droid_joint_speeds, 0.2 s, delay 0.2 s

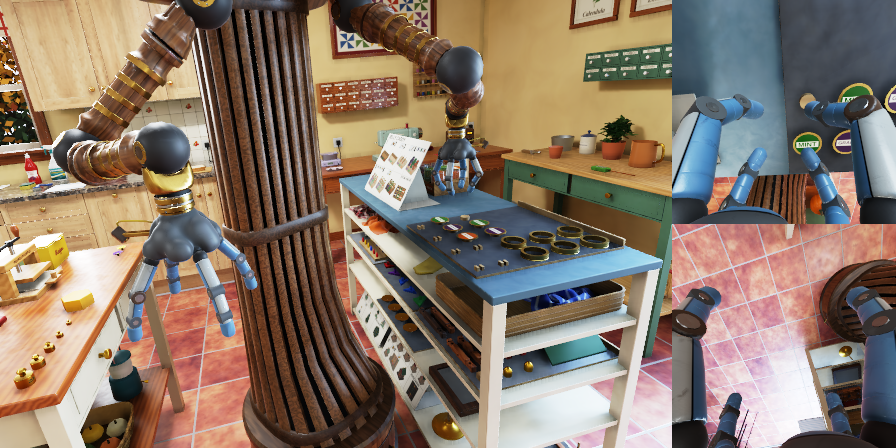R joints -62 -49 69 123 45 -98 -81, 376 -508 154, 0 0 -100, 0 100 0, 195, tips 0 -110 179, 109 0 179, 0 109 179, -109 0 179. L joints -12 66 127 126 -48 -78 66, 272 531 121, 0 1 -100, 98 22 1, 78, tips 0 49 179, 48 0 179, 0 -49 179, -48 0 179. Torso joints 642. Base. Camera 1030 -733 505, -71 62 -33, 68 73 -9

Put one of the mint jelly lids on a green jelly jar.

[0.00, 0.00, 0.00, 0.01, -0.01, -0.01, 0.01, 0.00, 0.000, 0.000, 0.000, 0.000, 0.000, 0.000, 0.000, 0.000, 0.000, 0.000, 0.000, 0.000, -0.34, 0.10, 0.41, 0.14, 0.32, 0.19, -0.01, 0.60, 0.000, 0.000, 0.000, 0.000, 0.000, 0.000, 0.000, 0.000, 0.000, 0.000, 0.000, 0.000, 0.000, 0.000, 0.000, 0.00]
